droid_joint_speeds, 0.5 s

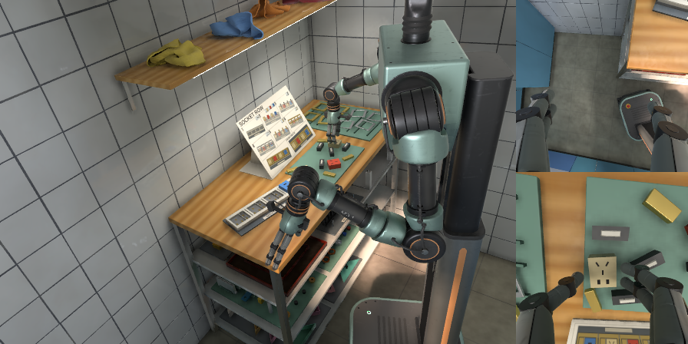R joints -15 58 68 65 -64 -95, 303 -635 56, -1 0 -100, 28 96 0, 52, tips 0 -35 145, 12 34 146, -12 34 146. L joints -12 5 135 5 -105 72, 385 247 217, 29 0 -96, -35 -93 -11, 126, tips 0 75 145, 12 -74 147, -12 -74 147. Torso joints 885. Base. Camera 176 999 1011, 26 -79 -56, -97 -21 -15

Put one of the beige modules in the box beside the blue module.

[0.03, -0.05, -0.05, -0.02, 0.02, -0.05, 0.58, 0.000, 0.000, 0.000, 0.000, 0.000, 0.000, 0.000, 0.000, 0.000, 0.00, 0.00, 0.00, 0.00, 0.00, 0.00, 0.00, 0.000, 0.000, 0.000, 0.000, 0.000, 0.000, 0.000, 0.000, 0.000, 0.000, 0.000, 0.000, 0.000]
